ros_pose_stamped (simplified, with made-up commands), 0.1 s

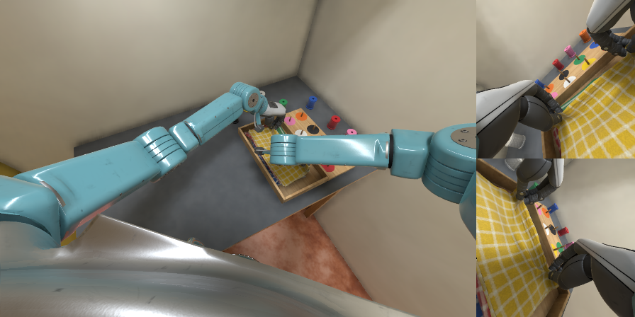R 492 -101 827, -2 -29 -96, 91 -39 10, 0, tips 15 47 122, 21 56 126, 3 53 124. L 622 24 826, 9 -5 -99, -69 72 -10, 0, tips 12 -46 122, 21 -55 125, 3 -55 124. Base. Camera 128 19 1366, 51 15 -85, 27 -96 0
right_pose: {position: {x: 0.4924, y: -0.1008, z: 0.8273}, orientation: {x: 0.830, y: 0.538, z: -0.088, w: 0.118}}
right_gripper: {position: 0.0000}
right_thumb: {thumb_x: 0.0151, thumb_y: 0.0468, thumb_z: 0.1216}
right_index: {index_x: 0.0209, index_y: 0.0563, index_z: 0.1256}
right_middle: {middle_x: 0.0032, middle_y: 0.0529, middle_z: 0.1238}
left_pose: {position: {x: 0.6225, y: 0.0240, z: 0.8259}, orientation: {x: -0.373, y: 0.926, z: -0.039, w: 0.035}}
left_gripper: {position: 0.0000}
left_thumb: {thumb_x: 0.0123, thumb_y: -0.0459, thumb_z: 0.1219}
left_index: {index_x: 0.0208, index_y: -0.0549, index_z: 0.1245}
left_middle: {middle_x: 0.0032, middle_y: -0.0548, middle_z: 0.1241}
base: {forward: 0.0000, left: 0.0000, turn_left: 0.000}

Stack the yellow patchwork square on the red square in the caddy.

right_pose: {position: {x: 0.4965, y: -0.1067, z: 0.8210}, orientation: {x: 0.829, y: 0.539, z: -0.089, w: 0.118}}
right_thumb: {thumb_x: 0.0192, thumb_y: 0.0738, thumb_z: 0.1057}
right_index: {index_x: 0.0194, index_y: 0.0325, index_z: 0.1137}
right_middle: {middle_x: 0.0044, middle_y: 0.0439, middle_z: 0.1190}
left_pose: {position: {x: 0.6283, y: 0.0200, z: 0.8216}, orientation: {x: -0.373, y: 0.926, z: -0.039, w: 0.038}}
left_thumb: {thumb_x: 0.0200, thumb_y: -0.0745, thumb_z: 0.1058}
left_index: {index_x: 0.0193, index_y: -0.0347, index_z: 0.1145}
left_middle: {middle_x: 0.0048, middle_y: -0.0450, middle_z: 0.1196}
